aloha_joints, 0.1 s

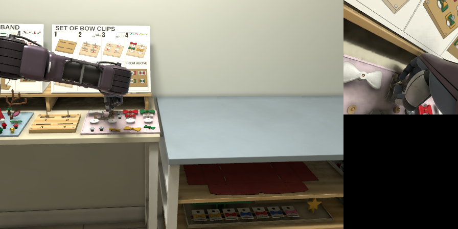R joints 67 40 -85 85 41 -56 60, 599 -164 27, -1 0 -100, 100 -2 -1, 6, tips 15 26 91, 15 52 92, 5 36 62, -8 34 55, -18 33 50. Torso joints 613. Base. Camera -618 -817 578, 88 28 -38, 31 -95 3
[1.161, 0.696, -1.477, 1.485, 0.714, -0.983, 1.042, 0.07, 0.015, 0.026, 0.091, 0.015, 0.052, 0.092, 0.005, 0.036, 0.062, -0.008, 0.034, 0.055, -0.018, 0.033, 0.050, 0.613, 0.000, 0.000, 0.000]

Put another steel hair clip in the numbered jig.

[1.161, 0.690, -1.499, 1.472, 0.706, -0.962, 1.056, 0.07, 0.015, 0.026, 0.091, 0.015, 0.052, 0.092, 0.005, 0.036, 0.062, -0.008, 0.034, 0.056, -0.018, 0.033, 0.049, 0.613, 0.000, 0.000, 0.000]
